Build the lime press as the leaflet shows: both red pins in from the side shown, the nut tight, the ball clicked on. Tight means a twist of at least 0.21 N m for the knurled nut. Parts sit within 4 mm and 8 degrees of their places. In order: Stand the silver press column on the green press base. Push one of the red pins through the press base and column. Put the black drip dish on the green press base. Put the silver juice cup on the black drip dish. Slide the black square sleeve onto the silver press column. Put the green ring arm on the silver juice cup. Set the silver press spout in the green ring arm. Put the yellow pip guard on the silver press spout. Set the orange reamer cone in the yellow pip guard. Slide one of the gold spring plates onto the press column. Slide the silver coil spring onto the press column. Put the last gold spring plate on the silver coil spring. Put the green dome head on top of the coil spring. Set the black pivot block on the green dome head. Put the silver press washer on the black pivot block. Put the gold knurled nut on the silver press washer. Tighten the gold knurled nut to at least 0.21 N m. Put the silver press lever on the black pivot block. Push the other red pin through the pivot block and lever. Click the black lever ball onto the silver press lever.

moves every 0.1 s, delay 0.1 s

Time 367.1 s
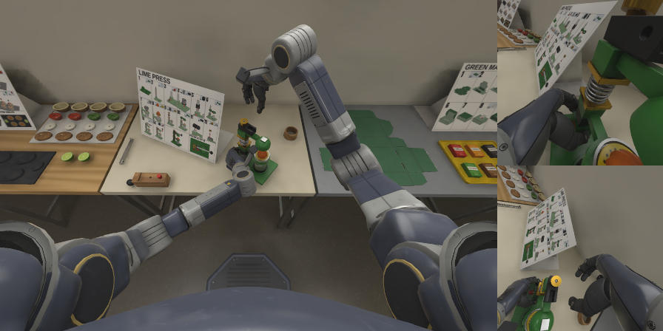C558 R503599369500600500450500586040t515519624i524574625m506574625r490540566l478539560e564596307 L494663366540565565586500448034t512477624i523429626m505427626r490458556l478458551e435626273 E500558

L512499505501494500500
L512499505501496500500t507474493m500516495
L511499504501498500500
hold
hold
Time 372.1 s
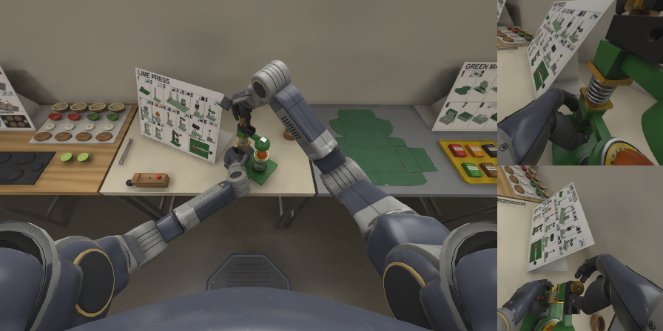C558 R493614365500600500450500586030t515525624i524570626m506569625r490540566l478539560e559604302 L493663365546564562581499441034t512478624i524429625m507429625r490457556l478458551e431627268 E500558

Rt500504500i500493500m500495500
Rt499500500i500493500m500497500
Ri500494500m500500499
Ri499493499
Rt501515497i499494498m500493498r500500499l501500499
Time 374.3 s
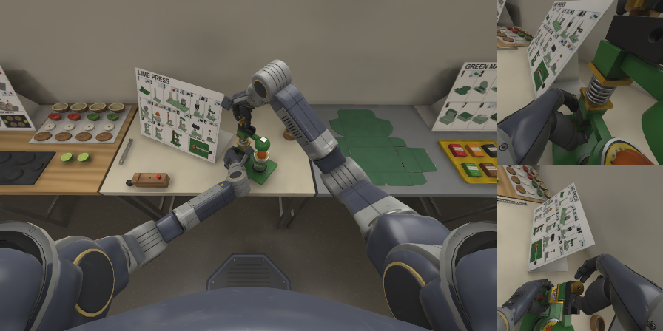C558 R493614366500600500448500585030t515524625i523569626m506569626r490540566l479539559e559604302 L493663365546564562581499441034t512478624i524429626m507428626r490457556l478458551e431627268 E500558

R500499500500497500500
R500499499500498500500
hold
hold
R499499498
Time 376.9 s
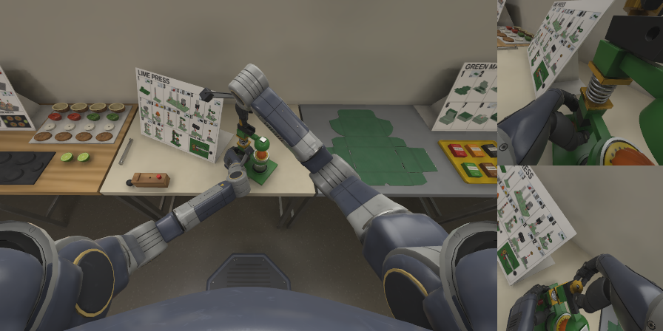C558 R494614366501600500496500600017t510530624i523563625m505561625r490543556l478542551e552602304 L493663365546564562581499441034t512478624i524429626m507428626r490457556l478458551e431627268 E500558

R500499499500499500500t510527490i498486495m501489495
R500499499500497500500t503510498i499495499m500496499
R500499499500497500500t500499500i500501500m500501500r500499500
R499499499500495500500t499498500i499502500m499502500
R499499499500484500500t500497500i500503500m500503500
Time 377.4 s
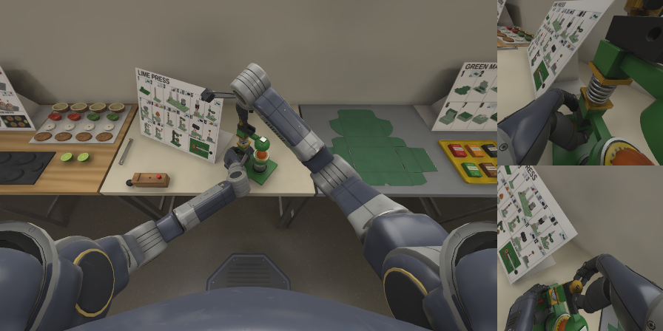C558 R494614366501600499492501600021t510527624i524564626m505562625r490542556l478542551e553603303 L493663365546564562581499441034t512478624i524429626m507428626r490457556l478458551e431627268 E500558

R499499499500473500500t500497500i500504500m500504500
R499499499501468500500t503495500i500505500m500506500r500499504l500499504
R499499498501469500500t504497500m501505500l500499503e516498500
R500499498500481501500t504499500r500499507l501498506
R500499499500493501500t502501500l500500503
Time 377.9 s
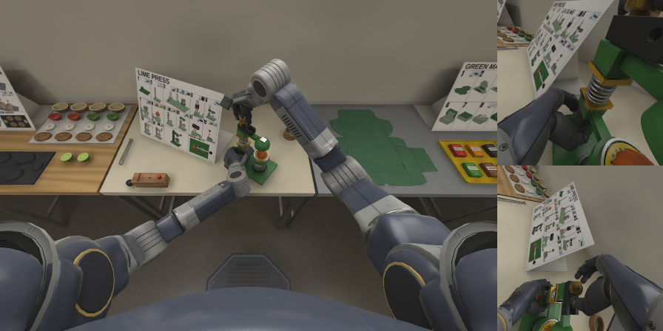C558 R494614366501600500446500584033t513522624i523570626m505569625r490541560l478541554e559603303 L493663365546564562581499441034t512478624i524429626m507428626r490457556l478458551e431627268 E500558

Rr500499504l500500503
Rt501501500r500500502l500500502
Rt501505500i500495500m500496500r500500502l501499503
Rt501506500i500494500r500500502l501499502
Ri500494500m500496500
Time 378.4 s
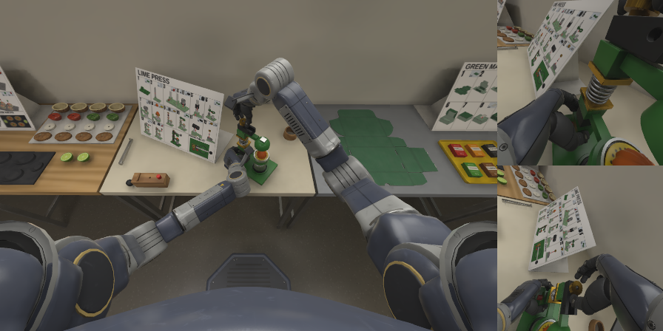C558 R494614366500600500444500583028t515525625i523568626m506568625r490540565l478539559e560603303 L493663365546564562581499441034t512478624i524429626m507428626r490457556l478458551e431627268 E500558

Rt500499500i500494500m501496500
Ri500498499m501496500
Ri500499499m500495500
Rm500495500
Rm500498500
Rt501515497i499494499m500496498r500500499l500500499
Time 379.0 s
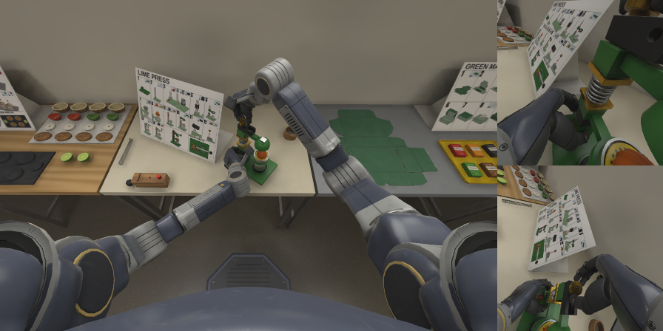C558 R494614366500600500444500583024t515524625i524564625m506561626r490540566l479539560e560603303 L493663365546564562581499441034t512478624i524429626m507428626r490457556l478458551e431627268 E500558

R499499498500501500500t502526492i499489497m499491495r500500497l501500497
R499499498500508500500t503533488i498485495m499486493
R500499498500515499500t502525492i498488496m499489495r500500497
R500499499500518499500t503523492r500500497l501500497
R500499499500518500500t505524492
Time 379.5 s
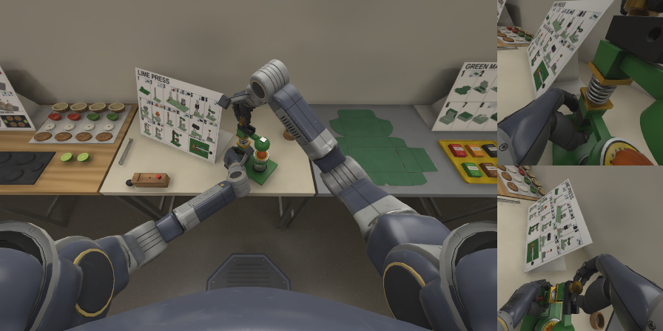C558 R494614366501600500457500590019t512527624i524562625m506561625r490540563l479539557e559603303 L493663365546564562581499441034t512478624i524429626m507428626r490457556l478458551e431627268 E500558

R500499499500518500500t507527490i498488495m499486493r500500497
R501499499500519500500t509530488i497486494m499484492r500501497l500500498
R501499499500519500500t511533486i497485494m499483491l500500498
R500499499500517500500t510532487i497483493m500486493r500501497l500501498
R499498498500511499500i497482493m501488494
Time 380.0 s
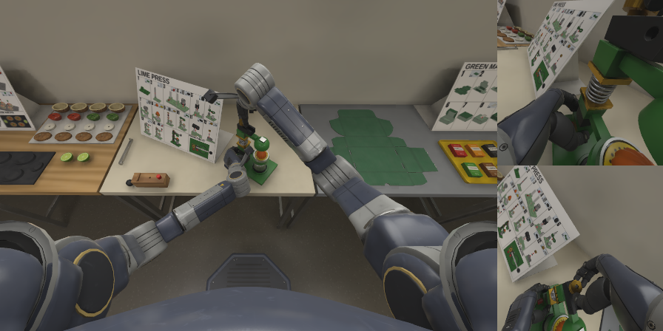C558 R494614366500600500490500599016t511529623i524563625m504558624r490541559l479539553e554603303 L493663365546564562581499441034t512478624i524429626m507428626r490457556l478458551e431627268 E500558

Ri496481493r500501498l500501499
hold
hold
Rt505516496i499490497m500495498 Lt497485496i500506499m500505499
Rt499499500i501500500m500504502 Lt500501500i500501500m500501500
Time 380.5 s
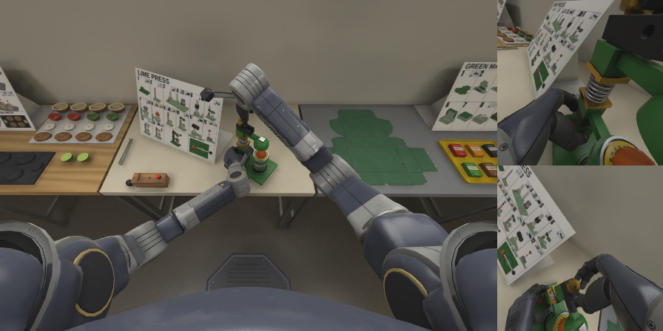C558 R494614366501600499497501600012t512531623i523564625m506553622r490541557l479540552e552602304 L492663365546564562581499441034t512478624i524429626m507428626r490457556l478458551e431627268 E500558

R497499499t498497500i501501500m500506502 Lt500502500i500499500m500499500
Rt499496500i501502500m500507502 Lt500502500i500497500m500497500
Rt500496500i501503500m500506501 Lt500502500i500496500m500496500
Rt502493500i501507499m500511500r500499502l500500502 Lt501506500i500492500m500492500r500501502l500501501
Rt504489500i500509499m500516500r500497503l501498503 Lt502509500i500493500m500493500r500504504l501503503
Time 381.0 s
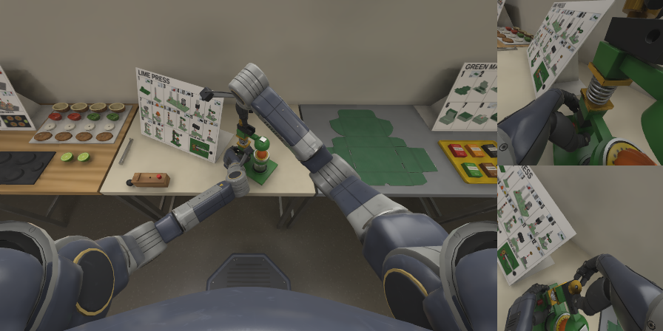C558 R494614366501600500496500600024t510525624i525567626m506562624r490541557l479540552e552602304 L492662365546564561580500440043t512483624i524425626m507425626r490457556l478458551e431627268 E500558

Rt504492501i499507500m500512501r500499506l500499505 Lt502506500r500501505l500502505
Rt502497501m500506501l500499503 Lt502502500r500501503
Rr500500503l500499503 Lt501499500r500499505l500500502
Rt501502500r500500502l500500502 Ll501500502
Rr500500502
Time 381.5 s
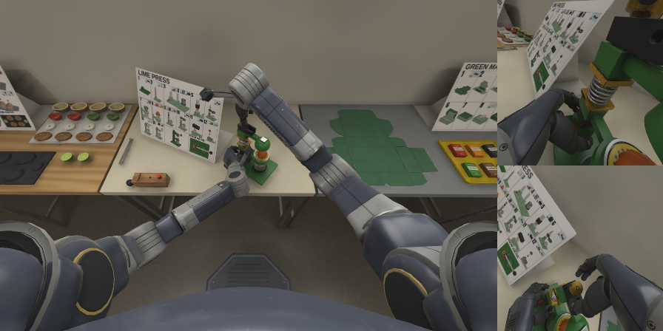C558 R494614366501600500496501600043t514517625i524575625m506576625r491540563l479538557e552602304 L492662365546564561580500440055t515488624i524419626m507419626r490459562l478461556e431627267 E500558

Rl501500501 Lr500500502l500500502
Rr500500502l501500502 Ll500500502
R500493499 L498496496r500501501
R500483499 L495491491r500501501l500500502
R500474498 L492488487
R500469498e497482512 L490487486
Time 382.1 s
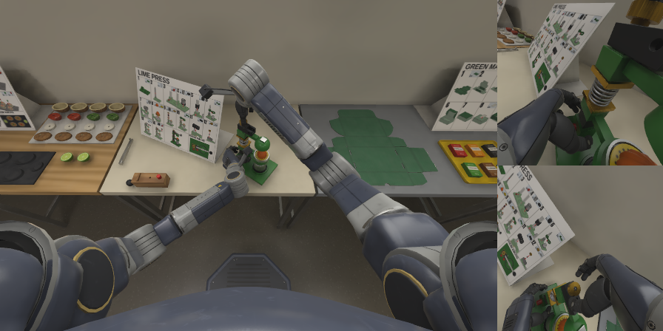C558 R494611366501600499496501600042t515518624i524575625m506576625r491540566l479539560e551601305 L491661363546564561580500440054t515488624i524419626m507419626r490459566l479461559e430628265 E500558

R500470499e497481511 L491487487
R500474499e496484509 L492488488
R500481499e497489506 L494491491
hold
hold
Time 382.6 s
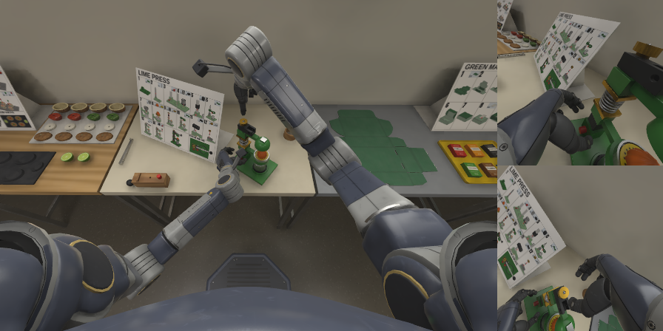C558 R494597366501600500496500600042t515518624i524575625m506576625r491540566l479539560e550593310 L487655357546564561580500440054t515488624i524419626m507419626r490460566l478461560e432630253 E500558

hold
L500499499
hold
R501499499
hold
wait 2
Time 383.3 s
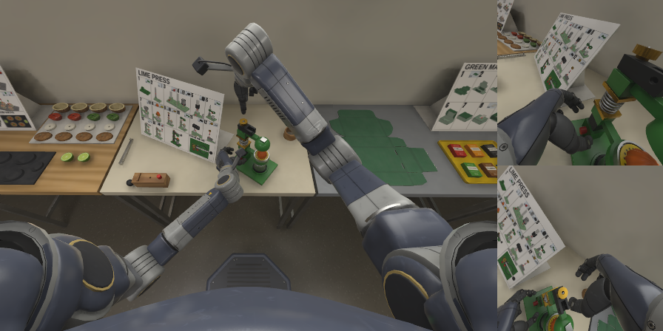C558 R494597366501600499496501600042t515518624i524575625m506576625r491540566l479539560e550592310 L487654357546564561580500440054t515488624i524419626m507419626r490460566l478461560e432630253 E500558

R507507489502500499500 Lt500495500i500505499m500506499
R514515477504500497500
R520521468506499496500 Lt500495500i500505500m500506500
R525524463506499494500 L500499499500500501500t500496500i500504500m500505500
R528526460507499493500 L498498500497502503500t500496500i500504500m500505500
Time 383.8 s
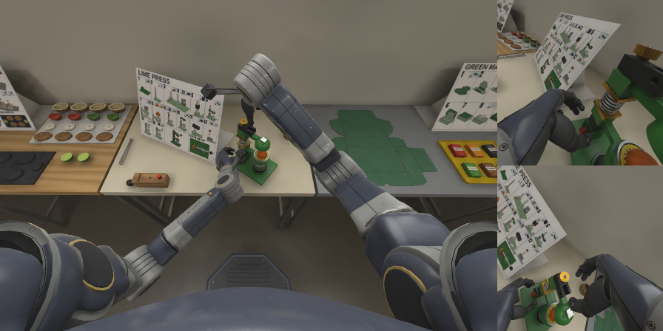C558 R501604357505600507495494600042t515518624i524575625m506576625r491540566l479539560e555601305 L487654357546564561580500440043t515483624i524424625m507425625r490460566l478461560e432630253 E500558

R530525461507499493500e528531466 L497496500493504505500t500496500i500505500m500505500
R533523462507499493500e529529461 L497495497490506508500t500496500i500504500m500505500
R536520464507499493500 L499497492488507510500t500496500i500504500m500505500
R539516467506499493500 L502499485488507511500t500496500i500504500m500505500e492493519
R541512471506498493500 L505501480488507511500t500496500i500504500m500505500
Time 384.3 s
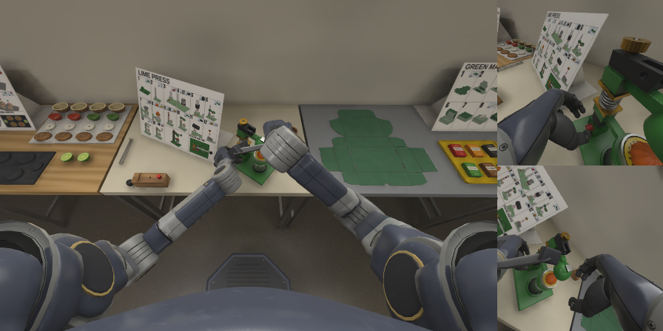C558 R519616337517596521492480598042t515518624i524575625m506576625r491540566l479539560e570618284 L486654355541579545574500433030t515477624i524431625m507433625r490460566l478461560e428628260 E500558

R537506478505498494500e507522438 L507503479490507510500t500495500i500504500m500505500
R532500485503499496500 L508505481492506508500t500495500i500504500m500505500
R530498490503500496500e504506461 L508506482493505507500t500495500i500504500m500505500
R534494493503499497500e516498470 L512509479492505509500t500495500i500504500m500505500
R543488496502498497500e525493477 L518513473491506511500t500495500i500504500m500505500
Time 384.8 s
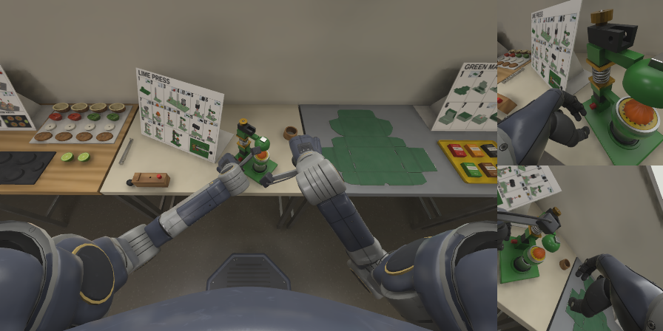C558 R538617329524592529488473596042t515518624i524575625m506576625r491540566l479539560e575628254 L489657344531591527566500425016t515470624i524437625m507441625r490460566l478461560e427627266 E500558

R550482499500499498500e526490488 L524518471490507513500t500495500i500504500m500505500
R550476502498499500500e527486501 L529523472490508514500t500495500i500504500m500505500
R547472506496498502500e534480513 L527522477491507512500t500495500i500505500m500505500
R545470508495498503500e540473519 L522518483493505509500t500495500i500505500
R543469506493498506500e541468520 L514512490496503505500t500495500i500505500
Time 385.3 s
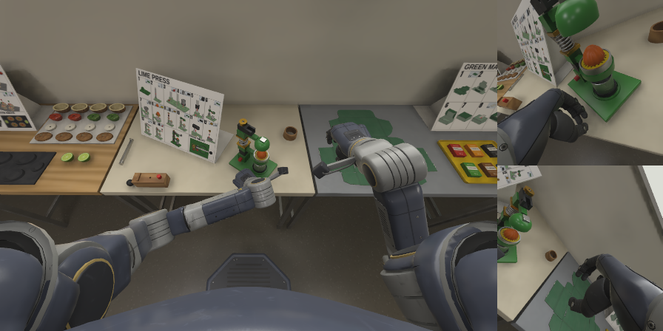C558 R564606331524593527484476596042t515518624i524575625m506576625r491540566l479539560e589621251 L502668329511599508556500417002t515463625i524444625m507448626r490460566l478461560e436624277 E500558

R543469502490498509500e537466517 L506505495498501502500t500495500i500505500
R540473495488498510500e530468511 Lt500495498i499502499m499502498l501500499
R534480489487498511500e524472502 Lt501485494i498507497m499507496r500500498l501500498
R526488486488498510500e521476493 Lt503474488i496512495m498513493r500500497l501500497
R518494486491499508500e517480487 Lt504468483i496516493m498516491
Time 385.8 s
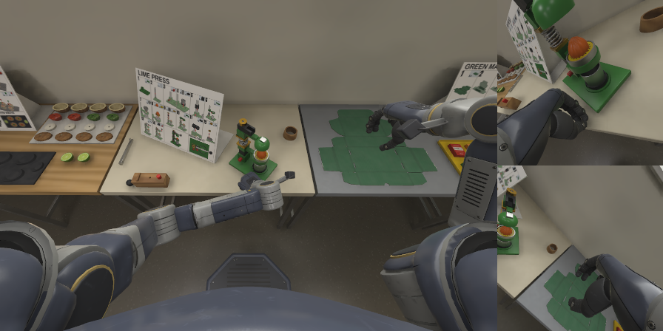C558 R585592329506599508483493598042t515518624i524575625m506576625r491540566l479539560e608604257 L504670327507600505555500416000t515457623i523449625m506450625r490460565l479461559e440623279 E500558

R510497489494499505500e511487489 Lr500500497l501500497
Re505494495 Li497516492r500500497
Lt504470483r500500497l500500498
Lr500500497l500500498
Li495514493l500500498
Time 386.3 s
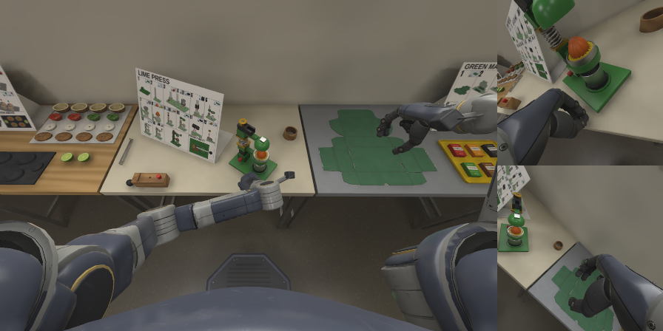C558 R589592325500600500482500598042t515518624i524575625m506576625r491540566l479539560e613598253 L504670328508600505555500416000t516454623i525450625m507452624r491460560l479461555e440623279 E500558

Lr500499497l500499498
Lt503472484l500499498
R498500499 L499500500i493511494
Lt503475485r499499499l500499499
hold
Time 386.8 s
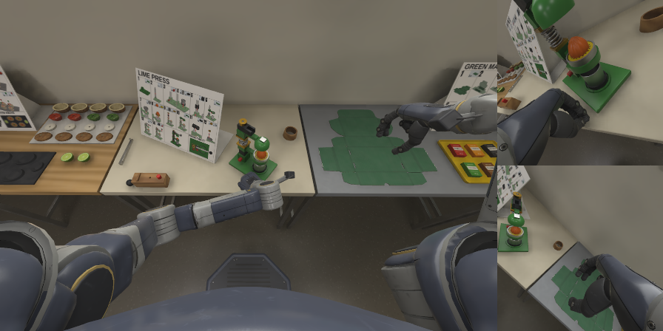C558 R589592325500600501482499598042t515518624i524575625m506576625r491540566l479539560e613599253 L504671328507600505555500416000t516451622i524450625m506452624r491459557l479460552e440623280 E500558

L499500499i496515492r499499499l500499499
R499499498 Lr500499499l500499499
L499500499r500499499
L501500503i496515493r500499499
L503500506
L504499507
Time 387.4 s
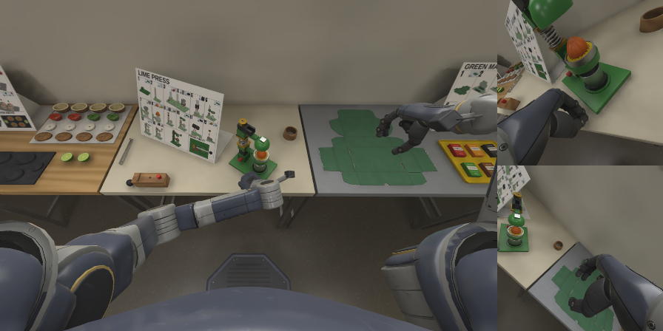C558 R589592325500600501482499598042t515518624i524575625m506576625r491540566l479539560e613599253 L505671329508600505555500416000t516451622i523449625m506452624r490457556l478458551e440623280 E500558

L504499507
L504499504500499500500
L503500502501498500500
L503500501501498500500
L504499501500498499500i497516492
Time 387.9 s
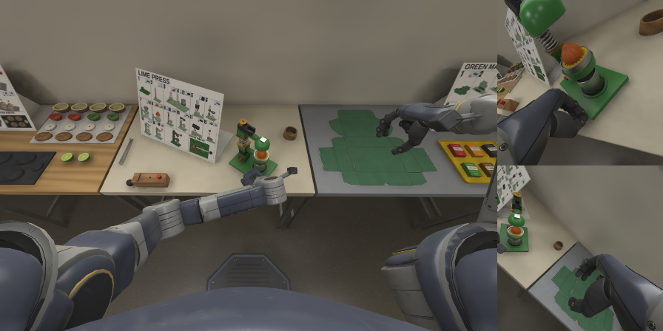C558 R589592325500600501482499598042t515518624i524575625m506576625r491540566l479539560e613599253 L507671332507600505556500417000t515451622i523448625m506453624r490457556l478458551e443621283 E500558

L505499502500498499500
L506500502
L506500503500499500500
L507500503500498499500
hold
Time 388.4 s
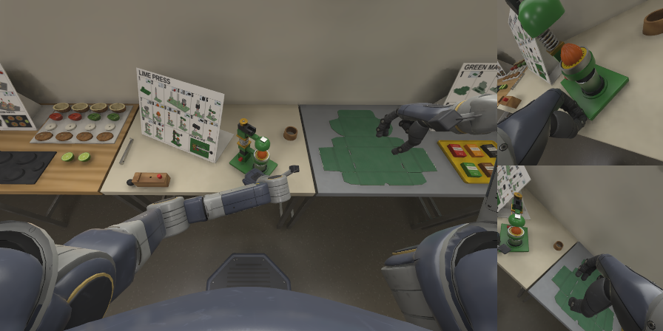C558 R589592325500600501482499598042t515518624i524575625m506576625r491540566l479539560e613599253 L508671332506600505560500420000t515452622i521447625m506453624r490457556l478458551e446621285 E500558

L506500503501501499500
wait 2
L506499503
L506497504
L507496504501501499500
L507495504501500499500
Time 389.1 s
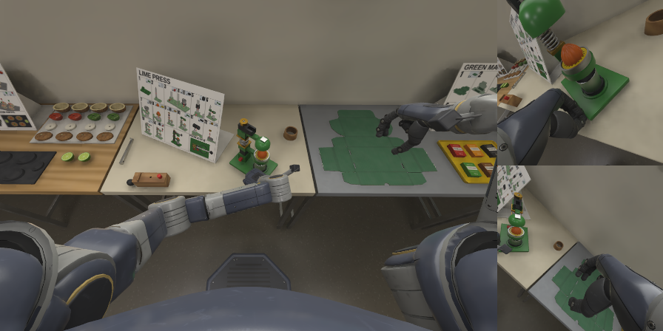C558 R589592325500600501482499598042t515518624i524575625m506576625r491540566l479539560e614599253 L509671332506600505561500421000t515452622i520447625m506453624r490457556l478458551e447620285 E500558

L507494504
L505493504
hold
hold
L501497502
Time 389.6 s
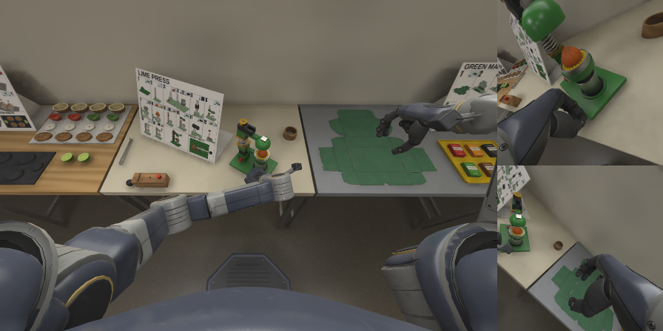C558 R589592325500600501482499598042t515518624i524575625m506576625r491540566l479539560e613599253 L510669332507600505561500421000t515452622i521447625m506453624r490457556l478458551e448620286 E500558

hold
hold
hold
L503498502501498500500
L505498504501496500500
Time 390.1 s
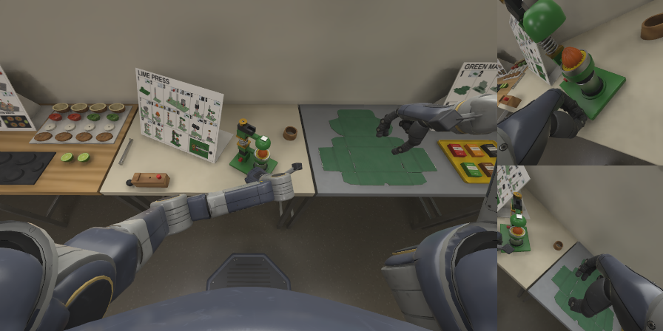C558 R589592325500600501482499598042t515518624i524575625m506576625r491540566l479539560e613599253 L510669333507600505561500421000t515452622i521447625m506453624r490457556l478458551e448620286 E500558

L507498505501496499500
L508498505501497499500
L506498504501498499500
L504498504
L503498503
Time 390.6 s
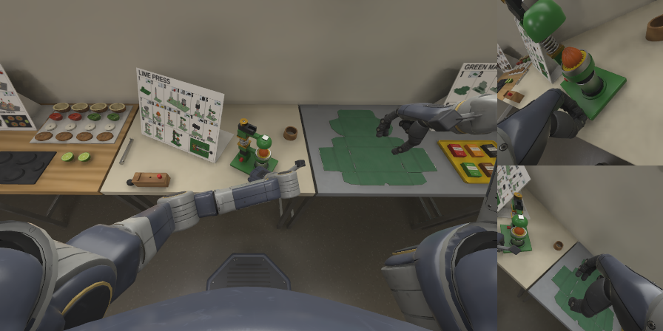C558 R589592325500600501482499598042t515518624i524575625m506576625r491540566l479539560e613599253 L513669334506600505566500425000t515452622i521447625m506453624r490457556l478458551e453618288 E500558

hold
hold
L503498503501499500500
L506498504501497500500
L507498505501496499500
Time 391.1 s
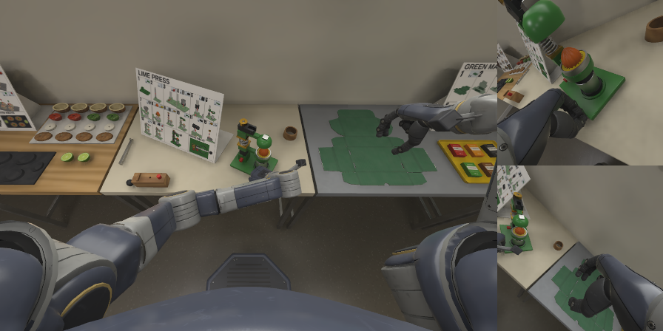C558 R589592325500600501482499598042t515518624i524575625m506576625r491540566l479539560e613599253 L514669334506600506568500426000t515452622i521447625m506453624r490457556l478458551e454618288 E500558

L508498506501497499500
L507498505501498499500
hold
hold
L502498503
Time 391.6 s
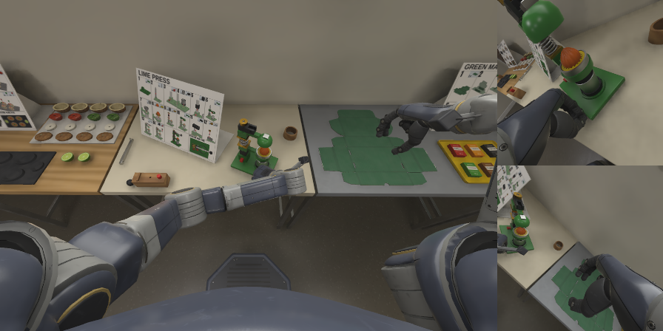C558 R589592325500600501482499598042t515518624i524575625m506576625r491540566l479539560e613599253 L516669335506600506571500430000t515452622i521447625m506453624r490457556l478458551e458616290 E500558

hold
L503498503501499499500
L505498505501497499500
L507498506501496499500
L508498506501497500500
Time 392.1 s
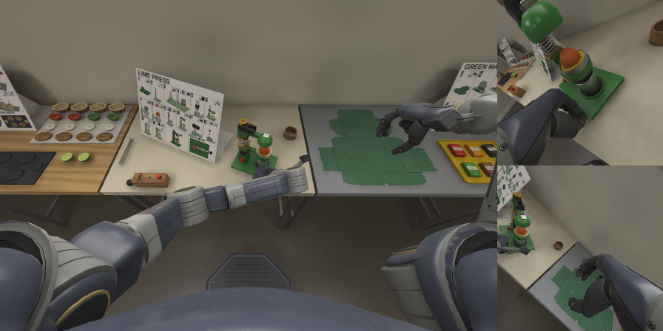C558 R589592325500600501482499598042t515518624i524575625m506576625r491540566l479539560e613599253 L517669336506600506573500432000t515452622i520447625m506453624r490457556l478458551e460615290 E500558

L507498506
L505498505501500499500
hold
hold
L503498504501499499500
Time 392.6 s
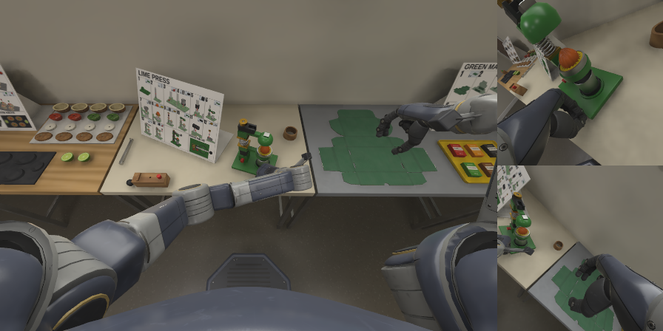C558 R589592325500600501482499598042t515518624i524575625m506576625r491540566l479539560e613599253 L519669337505600506575500434000t515452622i521447625m506453624r490457556l478458551e463614291 E500558

L506498505501497499500
L507498506501496499500
L508498507501497499500
hold
L504498505501500499500
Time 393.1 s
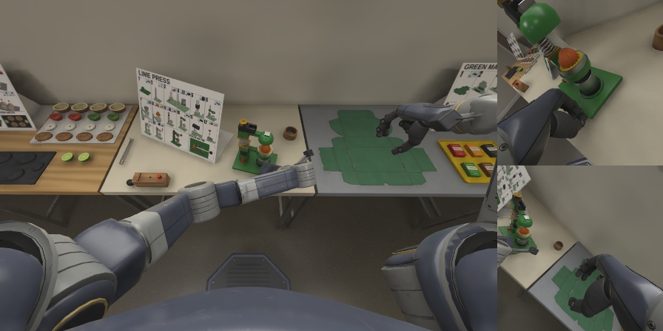C558 R589592325500600501482499598042t515518624i524575625m506576625r491540566l479539560e613599253 L521669339505600506579500439000t515452622i520446626m506453624r490457556l478458551e467612292 E500558

hold
hold
L503498505501499499500
L505498506501497500500
L506498507501496500500
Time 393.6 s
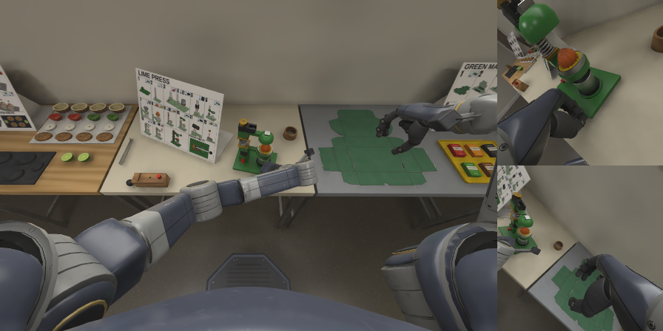C558 R589592325500600501482499598042t515518624i524575625m506576625r491540566l479539560e613599253 L522669340505600506580500440000t515452622i520447626m506453624r490457556l478458551e468611292 E500558

L507498508501496499500
hold
hold
hold
hold
